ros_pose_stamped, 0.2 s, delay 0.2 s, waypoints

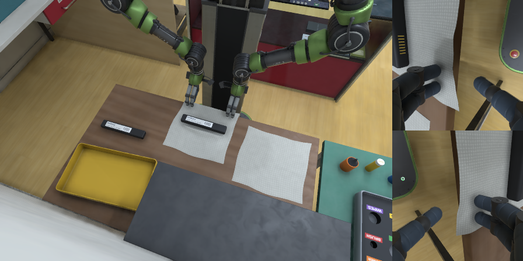R 149 -110 -1, 56 -3 -83, 83 -4 56, 39, tips 0 -28 145, 12 28 146, -12 28 147. L 158 83 -1, 57 -3 -82, -82 5 -57, 39, tips 0 28 145, 12 -28 146, -12 -28 146. Base. Camera 763 120 902, -45 -16 -88, -29 96 -2
right_pose: {position: {x: 0.1489, y: -0.1097, z: -0.0013}, orientation: {x: 0.691, y: 0.660, z: 0.203, w: 0.213}}
right_gripper: {position: 0.0386}
right_thumb: {thumb_x: 0.0000, thumb_y: -0.0276, thumb_z: 0.1454}
right_index: {index_x: 0.0115, index_y: 0.0281, index_z: 0.1462}
right_middle: {middle_x: -0.0115, middle_y: 0.0280, middle_z: 0.1466}
left_pose: {position: {x: 0.1579, y: 0.0827, z: -0.0005}, orientation: {x: -0.655, y: 0.694, z: -0.218, w: 0.205}}
left_gripper: {position: 0.0391}
left_thumb: {thumb_x: 0.0000, thumb_y: 0.0283, thumb_z: 0.1451}
left_index: {index_x: 0.0115, index_y: -0.0281, index_z: 0.1461}
left_middle: {middle_x: -0.0115, middle_y: -0.0277, middle_z: 0.1462}
base: {forward: 0.0000, left: 0.0000, turn_left: 0.000}

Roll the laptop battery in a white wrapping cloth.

right_pose: {position: {x: 0.1540, y: -0.1100, z: 0.0019}, orientation: {x: 0.691, y: 0.660, z: 0.203, w: 0.213}}
right_gripper: {position: 0.0257}
right_thumb: {thumb_x: 0.0000, thumb_y: -0.0215, thumb_z: 0.1454}
right_index: {index_x: 0.0115, index_y: 0.0228, index_z: 0.1457}
right_middle: {middle_x: -0.0115, middle_y: 0.0215, middle_z: 0.1464}
left_pose: {position: {x: 0.1629, y: 0.0829, z: 0.0031}, orientation: {x: -0.657, y: 0.693, z: -0.217, w: 0.204}}
left_gripper: {position: 0.0273}
left_thumb: {thumb_x: 0.0000, thumb_y: 0.0225, thumb_z: 0.1456}
left_index: {index_x: 0.0115, index_y: -0.0221, index_z: 0.1467}
left_middle: {middle_x: -0.0115, middle_y: -0.0216, middle_z: 0.1464}
base: {forward: 0.0004, left: 0.0000, turn_left: 0.000}
